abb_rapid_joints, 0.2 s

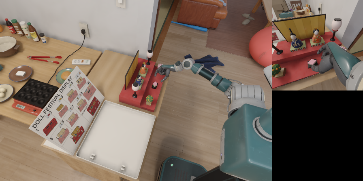R joints -24 42 34 93 77 -49 14, 427 -483 101, 33 53 -78, 84 -54 -1, 31, tips 15 15 124, 15 79 126, 7 43 73, -10 40 63, -22 39 58. Torso joints 718. Base. Camera 379 319 1004, 15 -57 -81, -95 -31 5
MoveAbsJ [-24.0,42.2,33.6,93.2,77.0,-48.9,13.7], vmax, fine, tool0;
g_MoveTo 31.2;
Set_thumb [14.9,14.8,124.4];
Set_index [15.0,78.8,125.6];
Set_middle [6.7,43.2,73.2];
Set_ring [-9.9,40.2,62.6];
Set_little [-21.6,39.3,57.6];
Set_torso [718.1];
Set_base [0.0,0.0,0.0];

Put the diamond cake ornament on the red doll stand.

MoveAbsJ [-25.4,43.8,36.4,95.8,77.2,-51.1,16.6], vmax, fine, tool0;
Set_thumb [15.0,14.3,124.4];
Set_index [15.4,79.5,125.5];
Set_middle [6.7,43.3,73.4];
Set_ring [-9.9,40.2,64.6];
Set_little [-21.5,39.3,59.0];
